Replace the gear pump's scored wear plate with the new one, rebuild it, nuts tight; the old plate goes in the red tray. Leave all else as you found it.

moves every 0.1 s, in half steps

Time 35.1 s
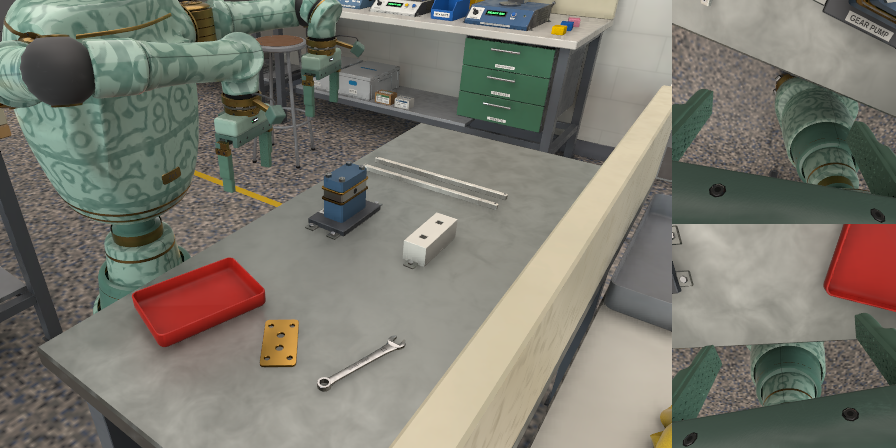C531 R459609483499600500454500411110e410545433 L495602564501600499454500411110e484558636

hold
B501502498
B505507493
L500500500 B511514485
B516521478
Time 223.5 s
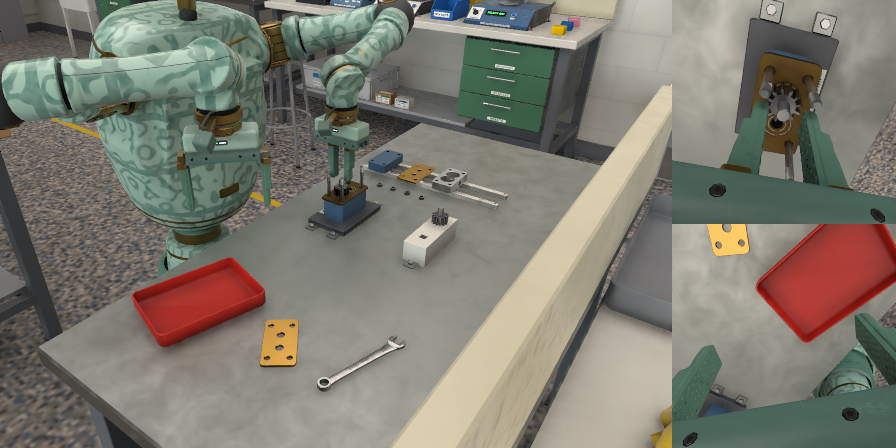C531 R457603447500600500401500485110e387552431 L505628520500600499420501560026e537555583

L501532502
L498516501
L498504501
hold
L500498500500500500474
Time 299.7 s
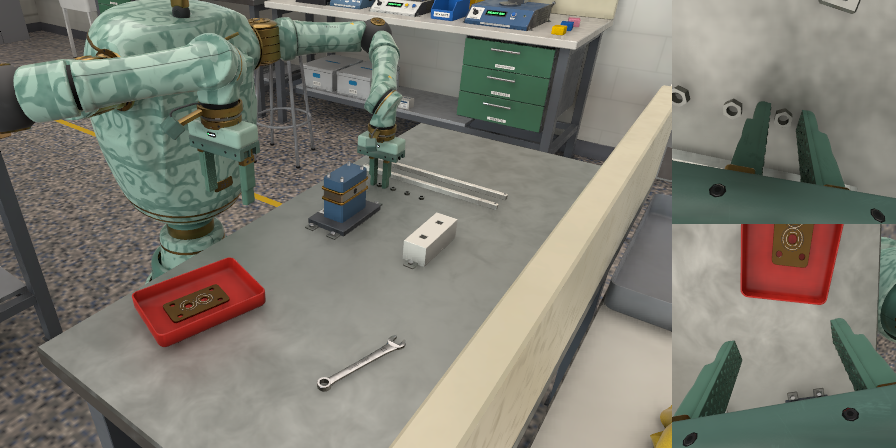C531 R456604456499600500418499557074e387555436 L531652562501600499418501557012e529575631

hold
hold
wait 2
L500476500500484500500
L500452500500464500500
L498434501500432500500e497458506
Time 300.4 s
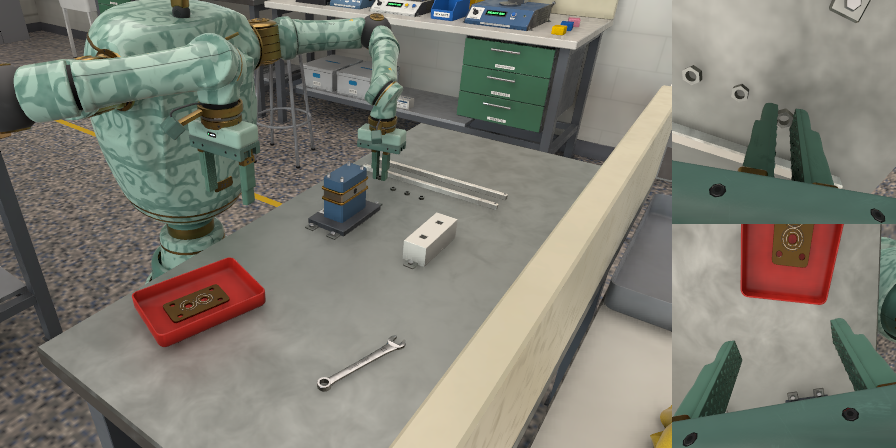C531 R456604456499600500418499557074e387555436 L531646562501600499408501540012e529573632

L498426501501406502500e496448505
L496420497501392502500
L493422490501388502500
L484428479501388502500
L474436468501388502500
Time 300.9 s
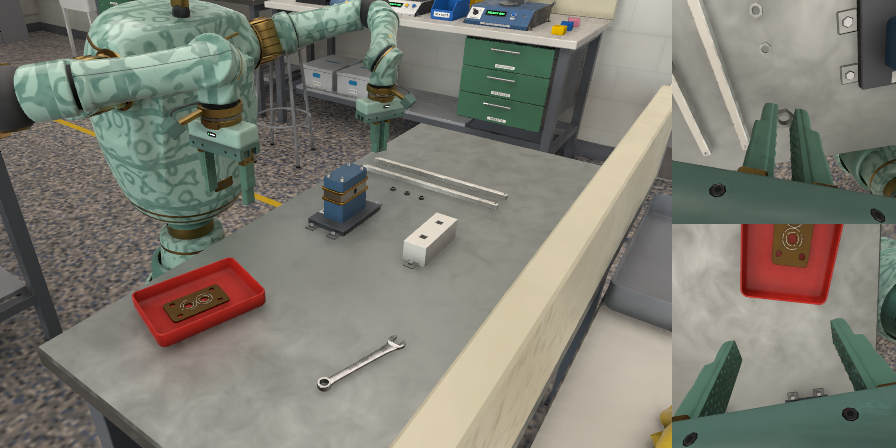C531 R456604456499600500418499557074e387555436 L528625558500600499418500443012e528559631

L465448455502388499500
L458464445500388500500
L454480438500388500500e491436428
L451490438498388501500
L453494437500388500500
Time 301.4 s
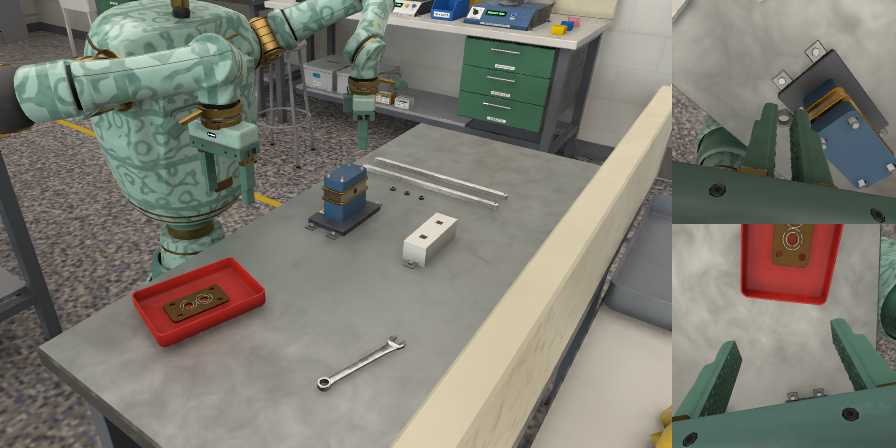C531 R456604456499600500418499557074e387555436 L517619543501600500508500400012e526542613

L454496438500392500500
L463506452498406501500
L474516468497426499500
L488512486497458499500
hold
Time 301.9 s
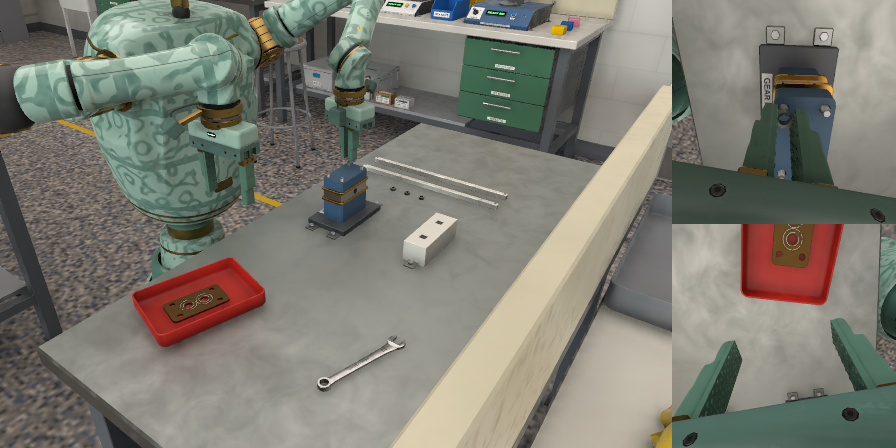C531 R456604456499600500418499557074e387555436 L510621533501600499567499426012e521533597

hold
L498506501
L498512501501500502500
L498514501
L498510501500508500500
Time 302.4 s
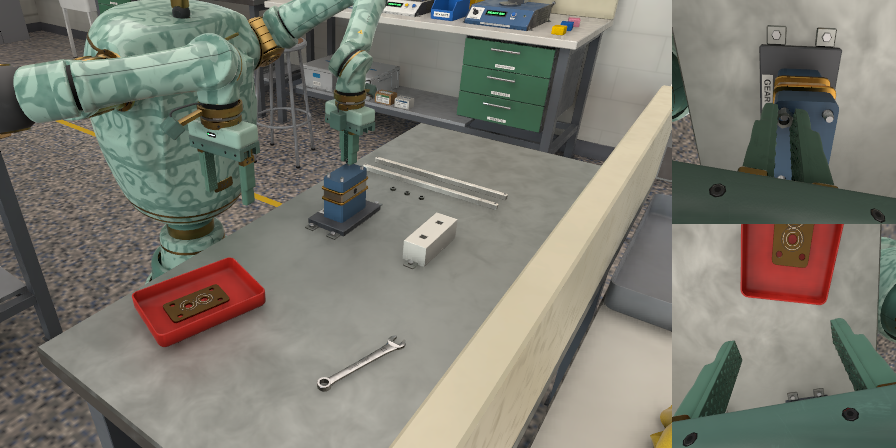C531 R456604456499600500418499557074e387555436 L510623533500600500567499426012e521534597

L498504501500548500500
L498504501500590500500
L498504501500610500500
L498504501498614501500
L498504501499616503500
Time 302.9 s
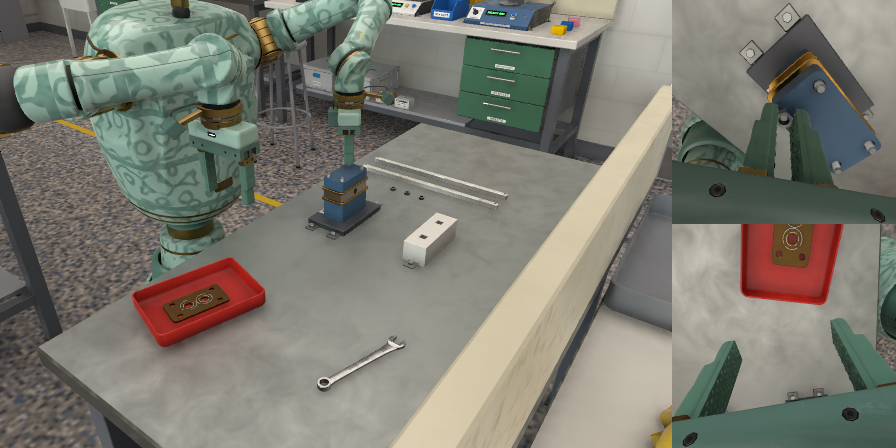C531 R456604456499600500418499557074e387555436 L510623533501600499487499401012e526542599

L498504501501616502500
L498504501500616500500
L498502501498616501500
L498502501500616500500
L498502501500616500500
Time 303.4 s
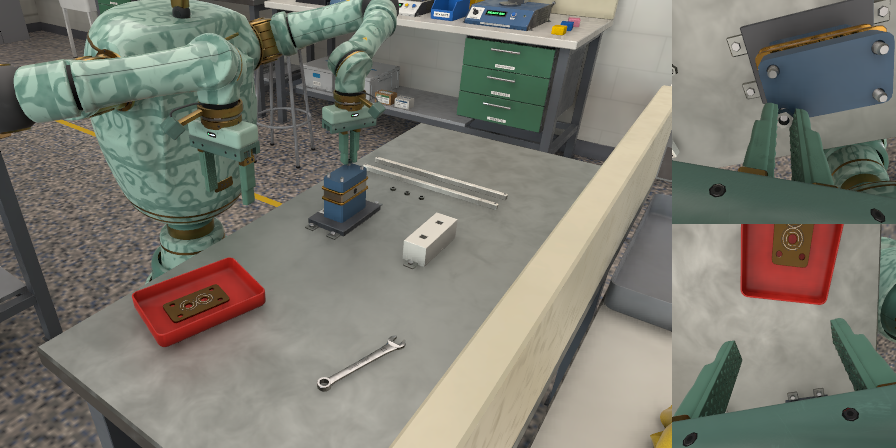C531 R456604456499600500418499557074e387555436 L510623533501600499407500464012e530553602

L498502501498616501500
L498502501498614501500
L498502501500616500500
L498502501500616500500
L498502501500616500500
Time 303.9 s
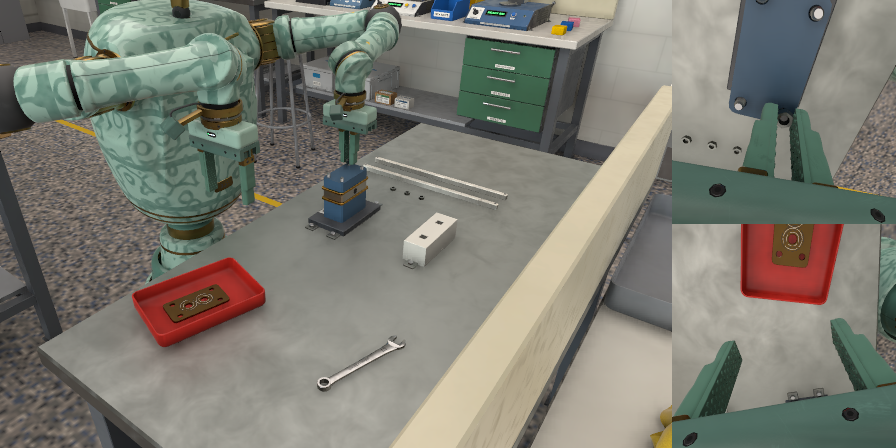C531 R456604456499600500418499557074e387555436 L510623533500600499424501565012e532562603

L498502501500614500500
L498502501498614501500
L498502501498616501500
L498502501500616500500
L498502501499616498500
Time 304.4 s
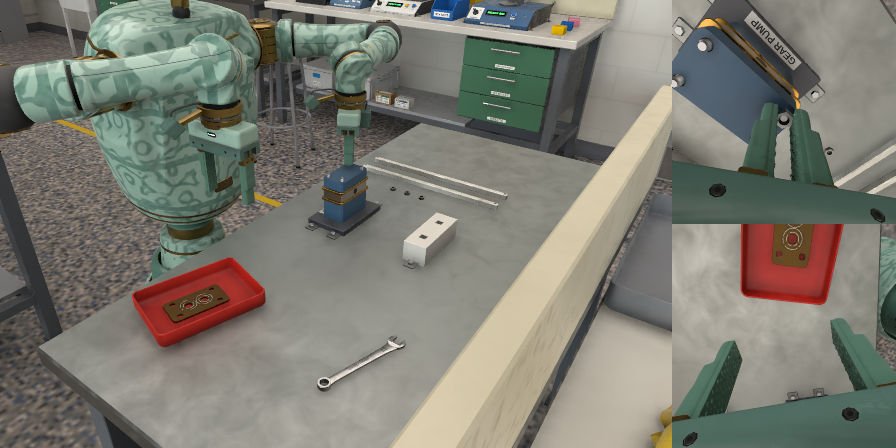C531 R456604456499600500418499557074e387555436 L510623533500600500519500598012e533571602

L498500501497616499500
L498500501500616500500
L498498501500616500500
L498498501500614500500
L498496501500614500500e495542496
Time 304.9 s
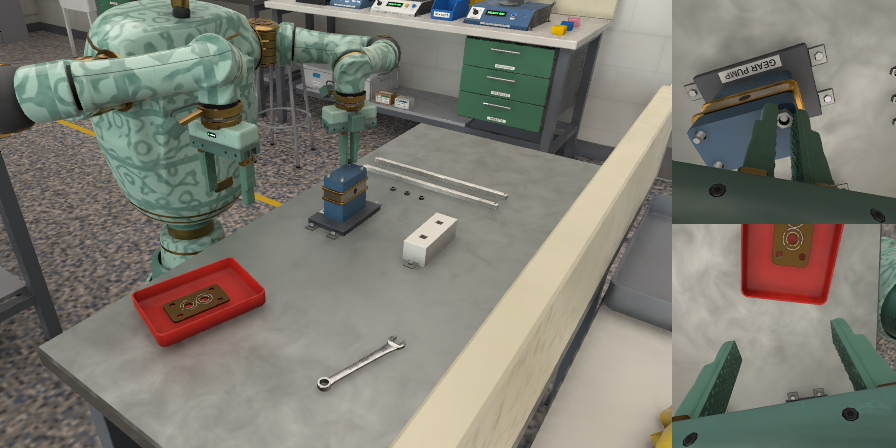C531 R456604456499600500418499557074e387555436 L510623533501600500595500530012e532580601

L498496501498614501500
L498494501498614501500
L498494501500614500500
L498492501500614500500
L498492501500614500500
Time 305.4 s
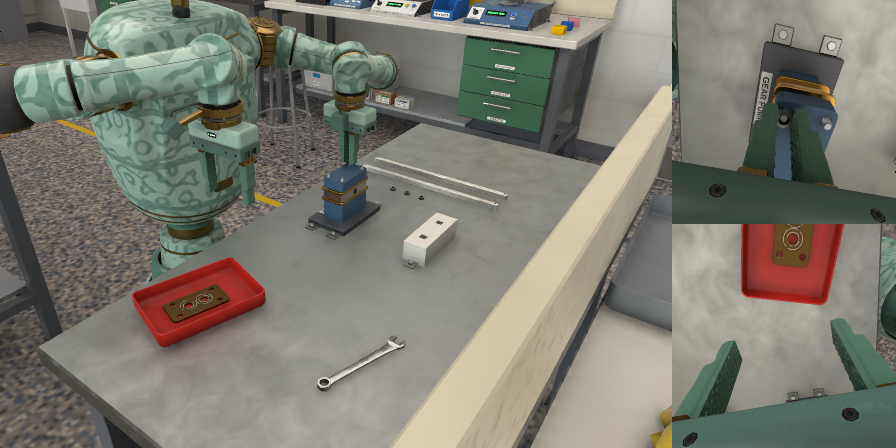C531 R456604455499600500418499557074e387555436 L510623534500600500572500431012e531590600

L498492501500614500500e492532489
L498492501500606500500e490532489
L498492501498566501500
hold
hold
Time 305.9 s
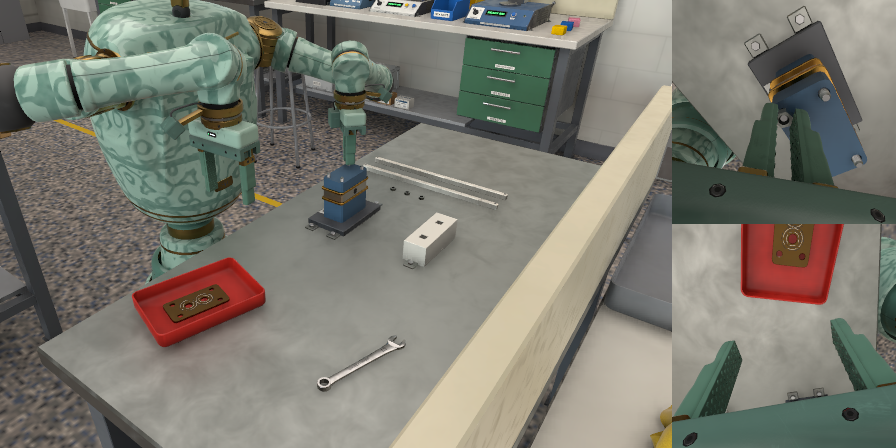C531 R456604456499600500418499557074e387555436 L510623534500600499519499402012e528597598

L498492501500500500500
hold
L498494501500500500513
L498496501500498500500
L499500503500488500500
L499504503502448499500
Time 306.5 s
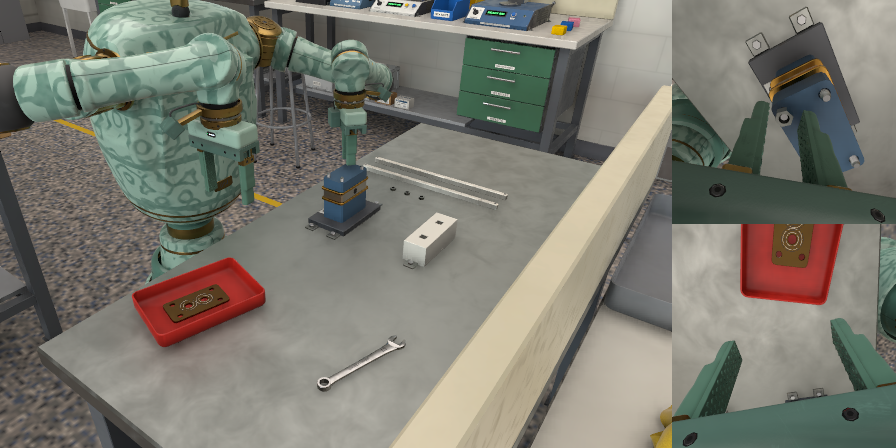C531 R455604456499600500418499557074e387555436 L510623534500600499527499404025e529597598

L498502501500404500500
L498500501500384500500e512468510
L498500501500382500500
L500498500500380500500
L500498500498380501500
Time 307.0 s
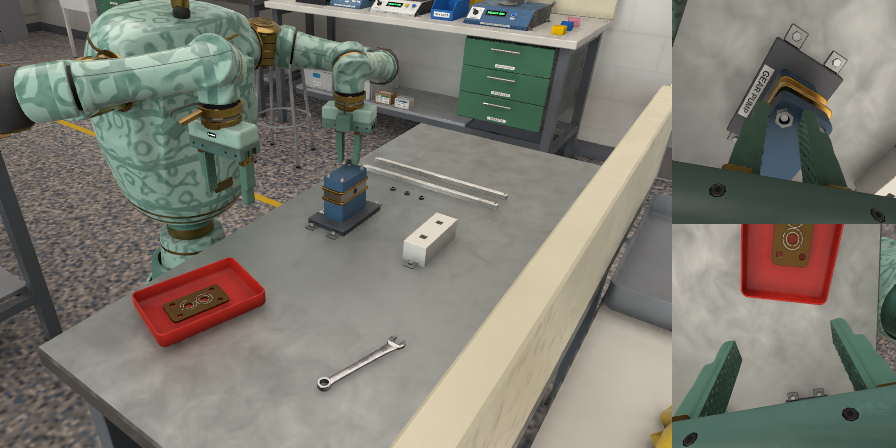C531 R456604456499600500418499557074e387555436 L510623533501600500598499478025e531587600

L498498501498382501500
L498498501500382500500e504466507
L500498500500380500500
L498498501500380500500
L499500503500382500500
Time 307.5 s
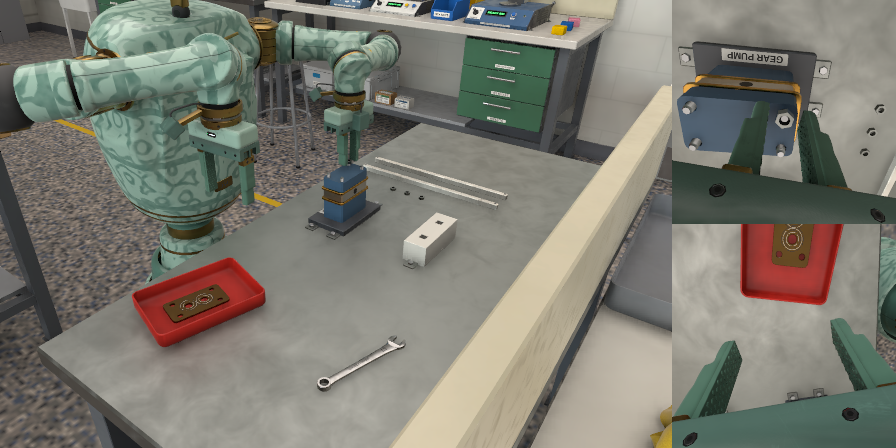C531 R456604456499600500418499557074e387555436 L510623533501600499562500578025e533577602

L500498500501382502500
L500498500501380502500
L498498501500380500500
L498498501500382500500
L498498501500382500500
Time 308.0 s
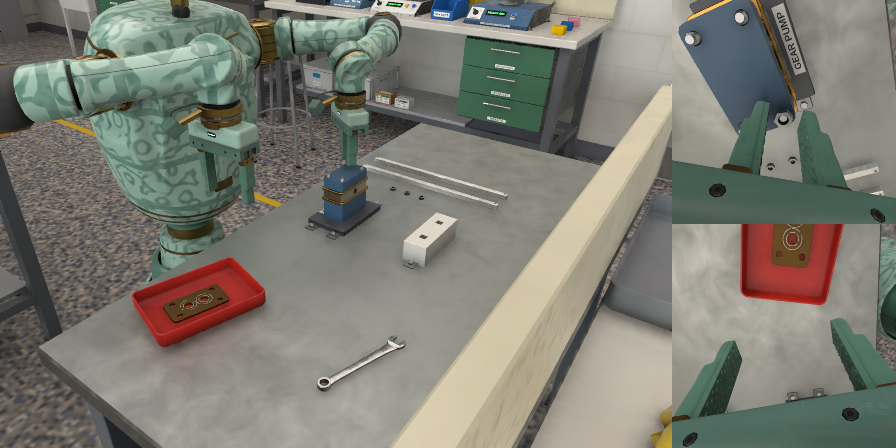C531 R456604456499600500418499557074e387555436 L510623533500600499457501590025e532567603

L498500501500382500500
L498500501501380502500
L500498500501380502500
L500498500500380500500
L498498501502380499500
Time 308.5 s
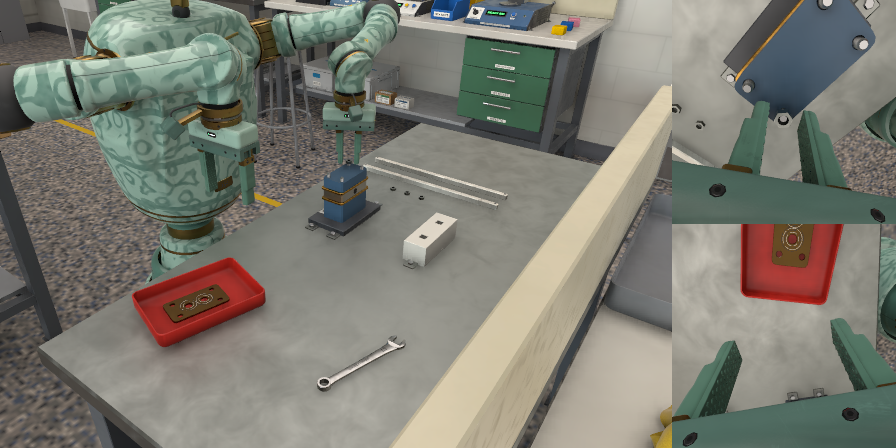C531 R456604456499600500418499557074e387555436 L510623533500600499400501500025e531557602

L498498501501382502500
L500498500500382500500
L501498502500382500500
L499498503500380500500
L498498501500380500500
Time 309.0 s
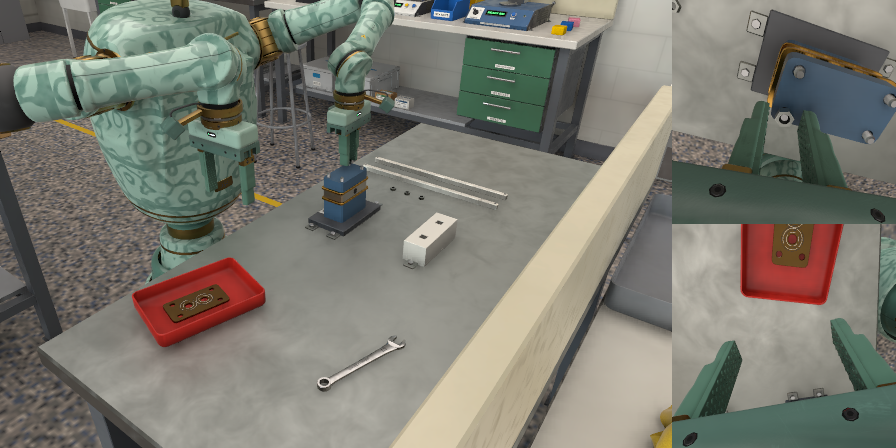C531 R456604456499600500418499557074e387555436 L510623534501600499456499410025e528546601

L500498500500380500500
L500500500500390500475
L498500501500430500500
L498498501
hold
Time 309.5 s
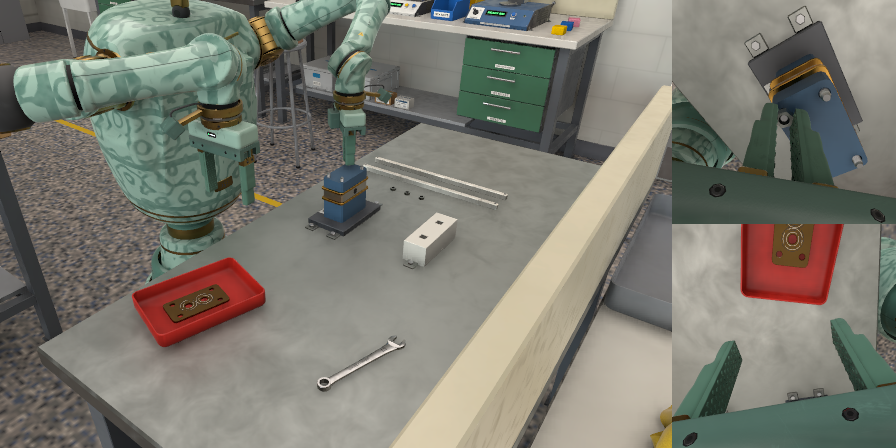C531 R456604456499600500418499557074e387555436 L510623533501600499519499402012e524539598

L498498501500510500500
L498498501500550500500
L498498501500594500500
L498498501500616500500
L498498501501620502500
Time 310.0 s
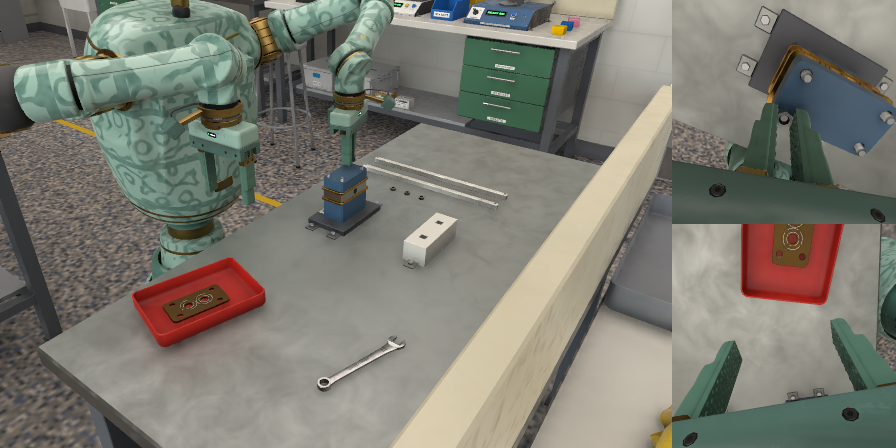C531 R456604456499600500418499557074e387555436 L510623533501600499451500413012e527545600

L498498501500620500500
L498498501498620501500
L498498501498620501500
L498498501498618501500
L498498501500620500500
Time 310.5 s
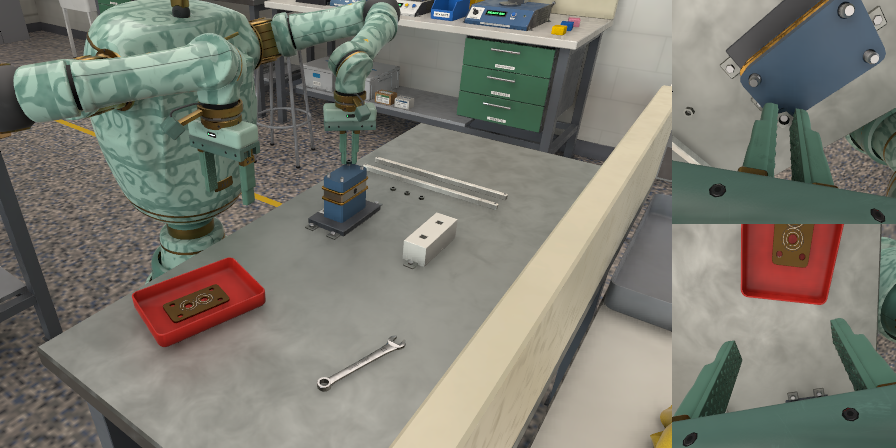C531 R456604456499600500418499557074e387555436 L510623533500600499400500506012e531556602

L498498501500620500500
L498498501498618501500
L498498501498620501500
L498498501499620498500
L498498501499620498500
